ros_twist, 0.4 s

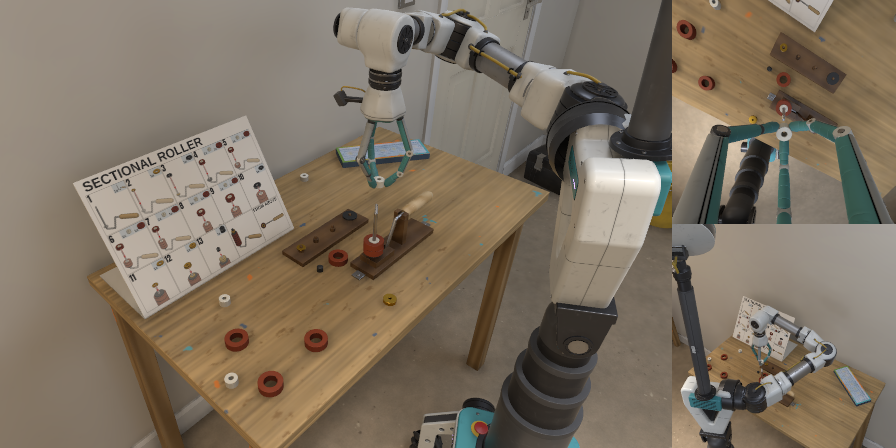R 409 -147 1010, 0 1 -100, -43 -90 0, 18, tips 0 -14 198, 13 8 199, -14 8 199. Base. Camera 240 731 1555, 23 -77 -59, -96 -29 1

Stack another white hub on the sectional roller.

twist: {linear: {x: 0.003, y: 0.003, z: -0.076}, angular: {x: -0.02, y: 0.00, z: 0.00}}
gripper: {position: 0.018}
thumb: {thumb_x: 0.000, thumb_y: 0.000, thumb_z: 0.000}
index: {index_x: 0.000, index_y: 0.000, index_z: 0.000}
middle: {middle_x: 0.000, middle_y: 0.000, middle_z: 0.000}
cmd_vel: {linear: {x: 0.000, y: 0.000}, angular: {z: 0.000}}
